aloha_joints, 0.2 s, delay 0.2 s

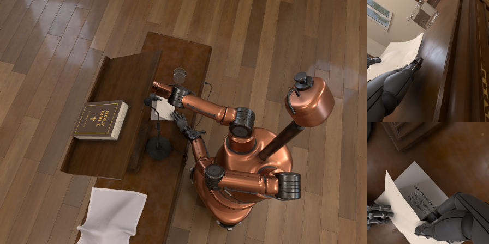R joints 48 70 -44 39 23 89 -33, 237 -591 837, -70 60 -40, 37 -18 -91, 0, tips 12 35 106, 14 46 106, 5 37 59, -8 34 53. L joints -30 114 42 74 -167 22 81, 191 -429 726, 7 -28 -96, 5 96 -28, 25, tips 47 -87 62, 23 -122 80, 3 -129 86, -15 -121 81. Torso joints 138. Camera 636 95 2467, -25 -28 -93, -85 53 7
[-0.524, 1.983, 0.731, 1.285, -2.909, 0.382, 1.414, 0.32, 0.047, -0.087, 0.062, 0.023, -0.122, 0.080, 0.003, -0.129, 0.086, -0.015, -0.121, 0.081, 0.843, 1.219, -0.767, 0.678, 0.406, 1.559, -0.570, 0.00, 0.012, 0.035, 0.106, 0.014, 0.046, 0.106, 0.005, 0.037, 0.059, -0.008, 0.034, 0.053, 0.138]

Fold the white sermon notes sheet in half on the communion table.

[-0.563, 1.970, 0.695, 1.266, -2.873, 0.363, 1.412, 0.13, 0.046, -0.087, 0.063, 0.023, -0.122, 0.080, 0.007, -0.106, 0.104, -0.015, -0.122, 0.081, 0.891, 1.237, -0.723, 0.653, 0.474, 1.450, -0.547, 0.00, 0.013, 0.039, 0.105, 0.015, 0.039, 0.104, 0.005, 0.037, 0.060, -0.008, 0.034, 0.054, 0.138]
